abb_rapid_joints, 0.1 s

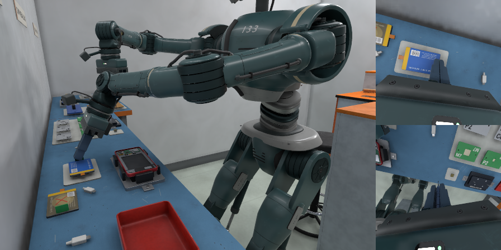R joints 100 55 -91 106 -82 96 -156, 443 -254 157, -1 0 -100, 45 -89 0, 9. L joints 79 0 -91 68 -128 75 75, 587 -61 33, 50 1 -87, 2 -100 0, 0. Torso joints 376. Base. Camera 592 629 290, -42 -86 -28, -90 44 -2
T_ROB_R: MoveAbsJ [99.8,55.2,-90.7,105.5,-82.3,95.9,-156.3], vmax, fine, tool0;
T_ROB_R: g_MoveTo 8.9;
T_ROB_L: MoveAbsJ [79.4,-0.1,-91.4,67.8,-128.2,75.1,74.6], vmax, fine, tool0;
T_ROB_L: g_MoveTo 0.0;
Set_torso [375.9];
Set_base [0.0,0.0,0.0];

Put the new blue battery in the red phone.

T_ROB_R: MoveAbsJ [99.8,55.2,-90.7,105.6,-82.3,95.9,-156.2], vmax, fine, tool0;
T_ROB_R: g_MoveTo 0.0;
T_ROB_L: MoveAbsJ [81.1,1.2,-91.0,70.0,-126.5,75.6,73.1], vmax, fine, tool0;
Set_base [-0.1,0.0,0.0];
